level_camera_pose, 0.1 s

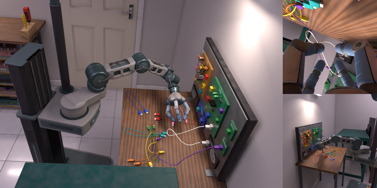R 307 953 989, 14 45 -88, 94 -35 -3, 40, tips 0 -30 157, 29 0 157, 0 29 157, -29 0 157. Base. Camera 1068, 6 62 78, 100 -9 0
R577738497514545412594465497040t500500500i500500500m500500500r500500500 B500500500

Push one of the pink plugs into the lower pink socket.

R576742503506558418587457476040t500499500m500499500
